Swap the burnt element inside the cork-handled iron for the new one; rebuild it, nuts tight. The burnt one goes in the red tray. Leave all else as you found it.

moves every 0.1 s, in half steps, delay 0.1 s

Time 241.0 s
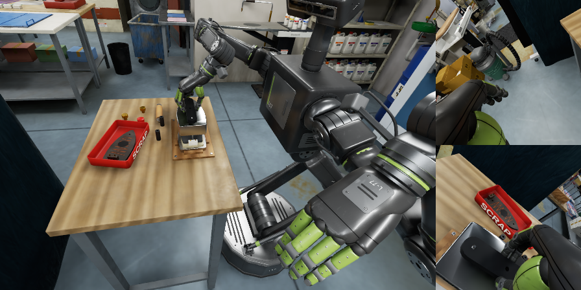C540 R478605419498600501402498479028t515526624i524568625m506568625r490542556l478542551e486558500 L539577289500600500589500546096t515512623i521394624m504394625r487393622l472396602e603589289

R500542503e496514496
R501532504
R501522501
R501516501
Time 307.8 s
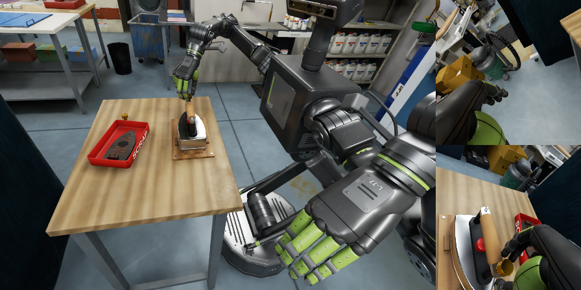C540 R475597436500600500453500412032t515523625i524570626m507570626r490541566l478539560e509555530 L539577289500600500589500546096t515512623i521394624m504394625r487393622l472396602e603589289

R499500501
Rt500506500i500494500m500494500
Rt500505500i500494500m500499500
Rt500501499i500499499m500498499
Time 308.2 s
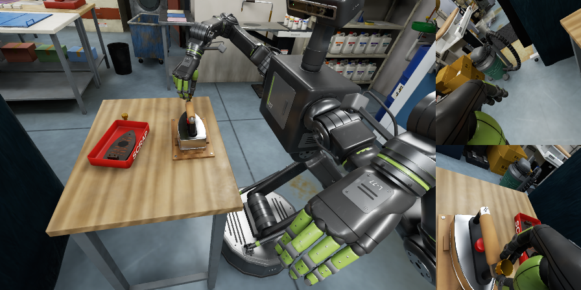C540 R475597436500600500453500412021t515529625i524564626m507565626r490541566l478539560e509554530 L539577289500600500589500546096t515512623i521394624m504394625r487393622l472396602e603589289

Rt501507498i499497499m499495498r500500499l501500499
Rt501512496i499494498m499493497r500500497l501500497
hold
Rt501512497i499493498r500500497l501500497
Rr500500497
Rl501500498
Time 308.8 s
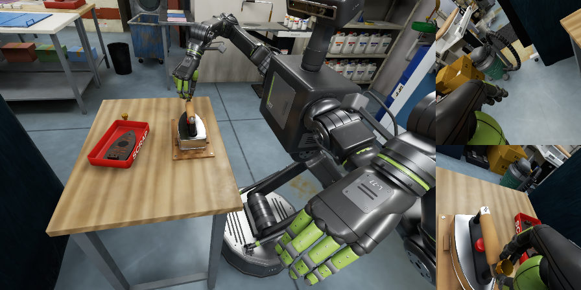C540 R475597436500600500453500412019t515530624i524564625m506564625r490541562l479539556e509555530 L539577289500600500589500546096t515512623i521394624m504394625r487393622l472396602e603589289

R499498501500504500500r500500497l500500498
R499498501500514500500
R500498503500534500500r500501497l500500498
R500498503500556500500
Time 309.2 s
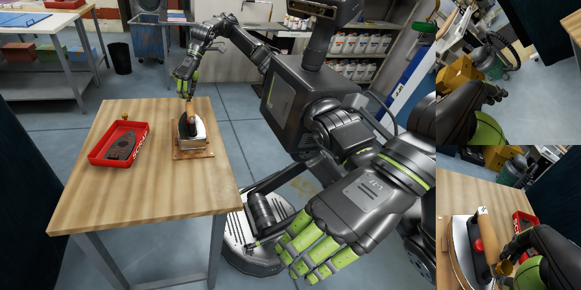C540 R475597436500600500442500418019t515530624i524563625m506564625r490541559l479539554e510553530 L539576289500600500589500546096t515512623i521394624m504394625r487393622l472396602e603589289

R500498500500574500500e494458475
R499500501500586500500r500501498l500501499
R499498501500594500500
R499498501500602500500m500493498l500501499e472428417
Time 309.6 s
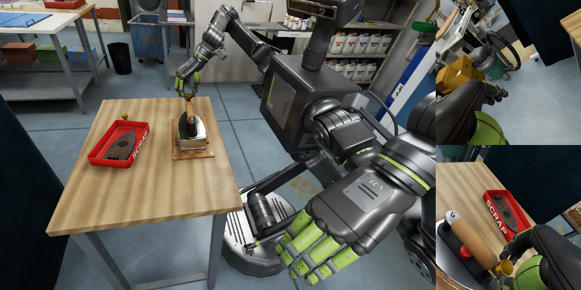C540 R475597436500600501406500467019t515530624i524563625m506564625r490542557l479540552e506543522 L539576289500600500589500546096t515512623i521394624m504394625r487393622l472396602e603589289

R499500501500608500500r499501499l500501499
R499498501500614500500m500494498l500501499e474432386
R499498501500618500500t501514496i498493498m500494498
R500500503500616500500t501515496m500493498l500501500e480464391
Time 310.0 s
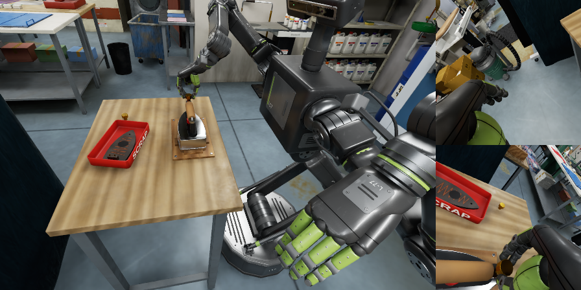C540 R475597436500600501412500548019t514530624i524563625m506564625r490543556l478541551e501529498 L539577288500600500589500546096t515512623i521394624m504394625r487393622l472396602e603589289

R500500503500616500500t502517495i498492498m500492497
R500498503500616500500e486492420
R500498503500614500500
R500500503500616500500
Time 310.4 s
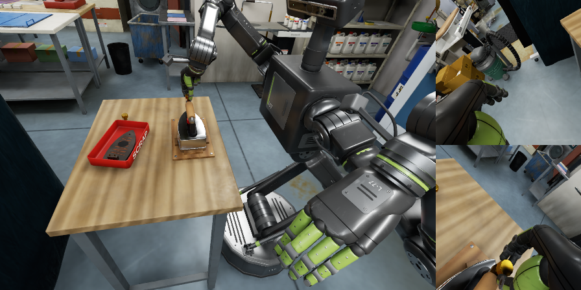C540 R475597436500600501480499598018t514530624i524563626m506564625r490543556l478542551e497527481 L539577288500600500589500546096t515512623i521394624m504394625r487393622l472396602e603589289

R500500503500616500500e487510465
R500500503500616500500
R501500504500614500500
R501498504499614501500e495510514
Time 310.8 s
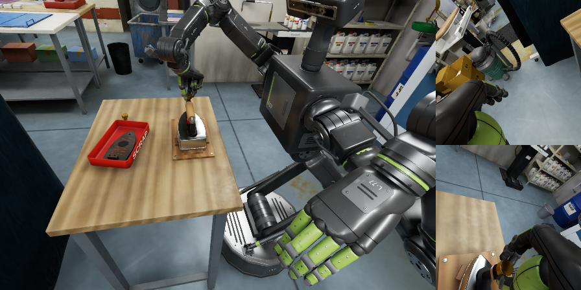C540 R475598436500600501562499579018t514530624i524563626m506564625r490543556l478542551e494530477 L539577288500600500589500546096t515512623i521394624m504394625r487393622l472396602e603589289

R500500503499616501500
R500500503499616501500e491524561
R500500503500614500500e489542589
R500500503499614499500e500546603
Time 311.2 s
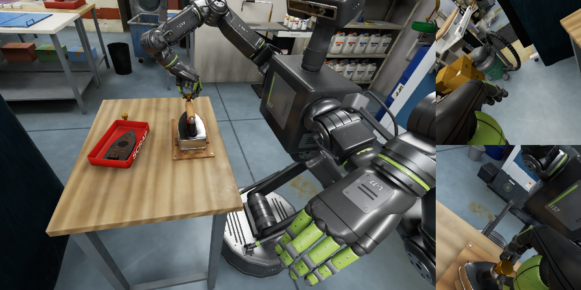C540 R475598436500600501600500504018t514530624i524563626m506564625r490543556l478542551e493535489 L539576289500600500589500546096t515512623i521394624m504394625r487393622l472396602e603589289

R501500504500616500500e517540609
R503500503500616500500
R501500501500616500500e547516601
R500500503499616501500
